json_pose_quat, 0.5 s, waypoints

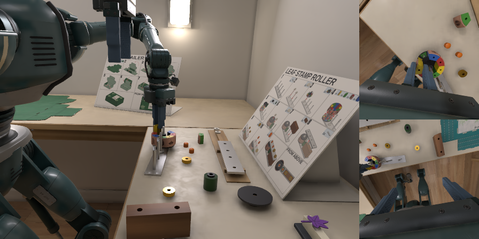R 317 -153 305, 0 0 -100, 0 -100 0, 110. L 383 142 72, 1 -1 -100, 62 -78 1, 17. Base. Camera 410 -676 328, 5 96 -28, 100 -4 3
{"right": {"position": [0.317, -0.153, 0.305], "rotation": [0.000, 1.000, 0.000, 0.000], "gripper": 0.110}, "left": {"position": [0.383, 0.142, 0.072], "rotation": [0.004, 0.944, 0.331, 0.002], "gripper": 0.017}, "base": [0.000, 0.000, 0.000]}

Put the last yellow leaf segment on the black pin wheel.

{"left": {"position": [0.383, 0.143, 0.060], "gripper": 0.015}}
